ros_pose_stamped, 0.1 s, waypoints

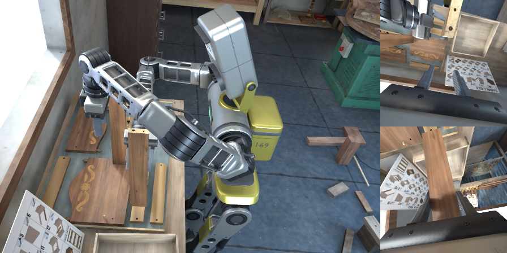R 340 141 301, 1 77 -63, -100 2 0, 60. L 447 165 500, 0 0 -100, 2 100 0, 45. Base. Camera 282 883 1166, -9 -74 -67, -99 2 11
right_pose: {position: {x: 0.3403, y: 0.1412, z: 0.3011}, orientation: {x: -0.634, y: 0.645, z: 0.300, w: 0.305}}
right_gripper: {position: 0.0598}
left_pose: {position: {x: 0.4474, y: 0.1652, z: 0.4997}, orientation: {x: 0.010, y: 1.000, z: 0.002, w: 0.002}}
left_gripper: {position: 0.0448}
base: {forward: 0.0000, left: 0.0000, turn_left: 0.000}

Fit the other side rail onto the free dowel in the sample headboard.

right_pose: {position: {x: 0.3445, y: 0.1576, z: 0.3068}, orientation: {x: -0.624, y: 0.640, z: 0.312, w: 0.320}}
right_gripper: {position: 0.0497}
left_pose: {position: {x: 0.4479, y: 0.1655, z: 0.4991}, orientation: {x: 0.010, y: 1.000, z: 0.002, w: 0.002}}
base: {forward: 0.0008, left: 0.0000, turn_left: 0.000}
